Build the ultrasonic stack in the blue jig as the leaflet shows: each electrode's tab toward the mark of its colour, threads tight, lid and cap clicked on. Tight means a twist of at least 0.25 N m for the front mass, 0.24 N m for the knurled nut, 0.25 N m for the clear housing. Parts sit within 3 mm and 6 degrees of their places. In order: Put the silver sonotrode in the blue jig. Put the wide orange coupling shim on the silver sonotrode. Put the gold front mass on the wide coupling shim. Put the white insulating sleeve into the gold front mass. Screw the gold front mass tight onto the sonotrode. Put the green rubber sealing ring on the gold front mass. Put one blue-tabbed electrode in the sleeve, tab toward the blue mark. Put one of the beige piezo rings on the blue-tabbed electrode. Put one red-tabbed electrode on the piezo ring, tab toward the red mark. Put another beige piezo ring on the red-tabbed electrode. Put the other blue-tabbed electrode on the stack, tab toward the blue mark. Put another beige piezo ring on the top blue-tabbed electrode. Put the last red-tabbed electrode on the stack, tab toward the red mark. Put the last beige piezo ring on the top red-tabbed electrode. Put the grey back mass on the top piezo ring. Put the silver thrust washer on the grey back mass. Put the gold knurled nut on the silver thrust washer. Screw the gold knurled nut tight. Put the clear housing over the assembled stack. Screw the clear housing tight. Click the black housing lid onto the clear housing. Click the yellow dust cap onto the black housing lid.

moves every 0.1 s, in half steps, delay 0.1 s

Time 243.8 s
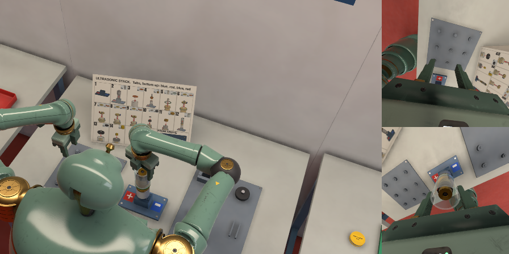C552 R483859470501600501575500434059e547801438 L415859492501600500535500594050e347805470

R500500498498608500500
R502500498498608498500
R502500498498608500500
R500500498500608500500
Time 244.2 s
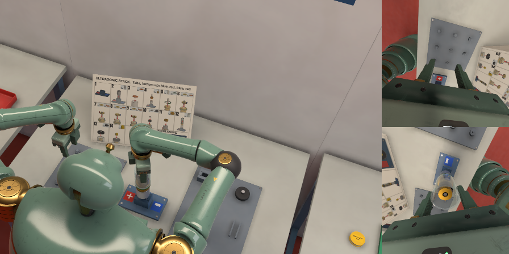C552 R483859470501600501506501400059e547793438 L415859492501600500535500594050e347805470

R500500498500608500500
R500500498498608500500
R500500498498608500500e488470499
R500500498500608500500
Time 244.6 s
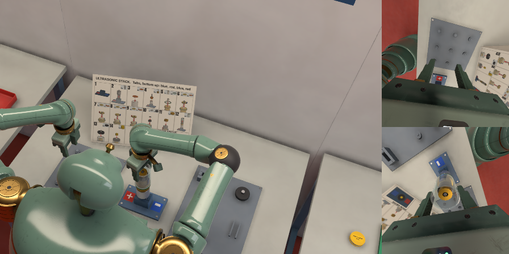C552 R483859470501600501434501425059e545785437 L415859492501600500535500594050e347805470

R500500498500608500500
R500500498500608498500
R500500498500608498500
R500500498500608498500
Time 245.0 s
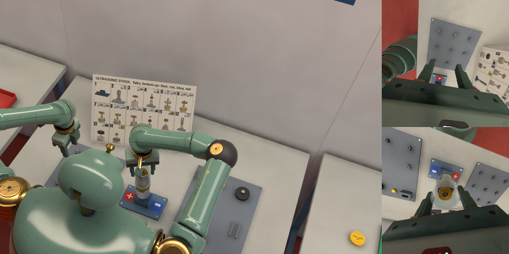C552 R483859470501600501400501493059e541778437 L415859492501600500535500594050e346806470

R500500498500608500500
R500500498498608500500
R500500498498608498500
R500500498498598498500
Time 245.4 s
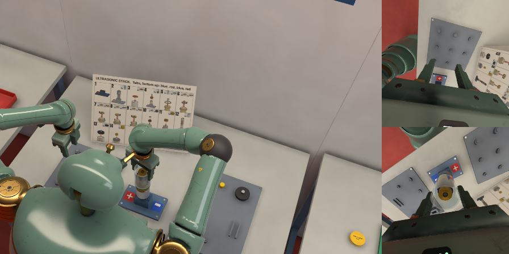C552 R483859470500600501424500566059e536769436 L415859492501600500535500594050e347806470

R500500498500562498500
hold
hold
R500500498500500500514
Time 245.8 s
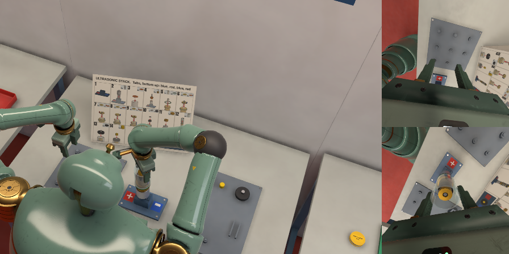C552 R483859470501600501454500589058e532764435 L415859492501600500535500594050e347806470

R500500498500500500510
hold
R500500500498470500500
R500498500498426500500
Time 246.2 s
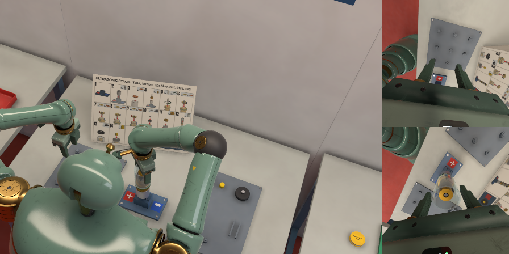C552 R483859470501600501452500588068e532764435 L415859492501600500535500594050e346806470

R500498500500396500500
R500500500502388500500
R500500498500388500500
R500500498500386500500
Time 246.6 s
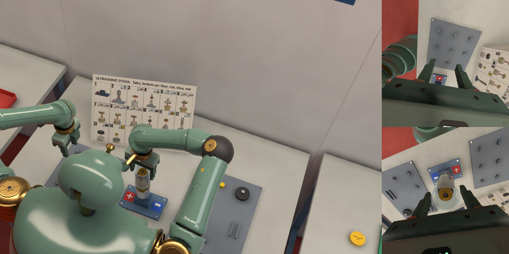C552 R483859470501600501406501534068e538772436 L415859492501600500535500594050e346806470

R500500500500386500500
R500500500500386500500
R500498500500388500500
R500498500500388500500
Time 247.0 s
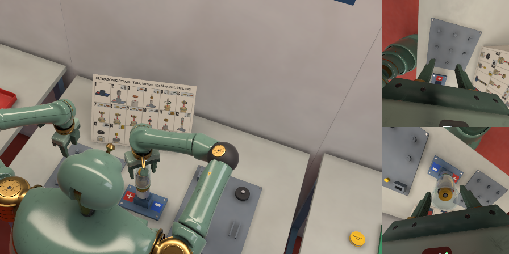C552 R483859470501600501411501454068e543781437 L415859492501600500535500594050e346806470

R500500500500388500500
R500500498500386500500
R500500498500386500500
R500500500500386500500
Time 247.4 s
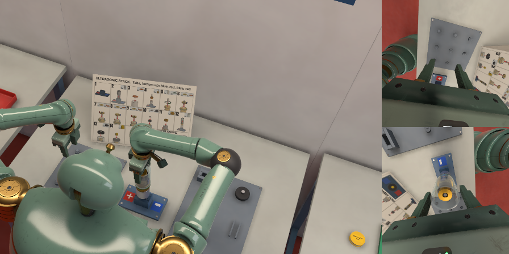C552 R483859470501600500473501404068e546790438 L415859492501600500535500594050e346806470

R500500500500388500500
R498500500500388500500
R498500498500386500500
R500500498500386500500
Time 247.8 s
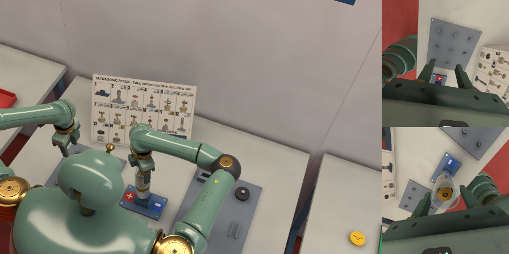C552 R483859470501600500552500415068e547798438 L415859492501600500535500594050e346806470

R500498498500388500500
R500498500502388500500
R500500500502386500500
R500500500500386500500
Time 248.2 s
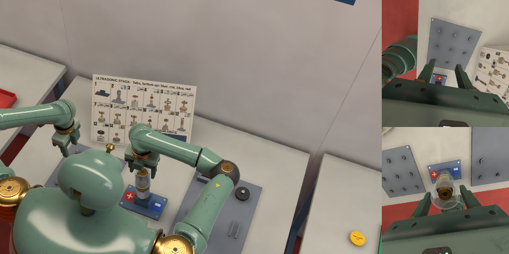C552 R483859470501600501598499480068e547805438 L415859492501600500535500594050e346806470

R500500498500416500500
R500500498500460500500
hold
hold
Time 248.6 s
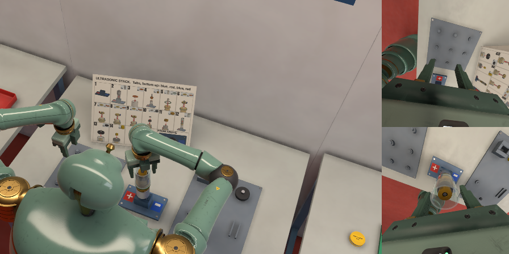C552 R483859470501600500596499529068e547811437 L415859492501600500535500594050e346806470

R498498500500500500482
hold
hold
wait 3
R500500500500542500500
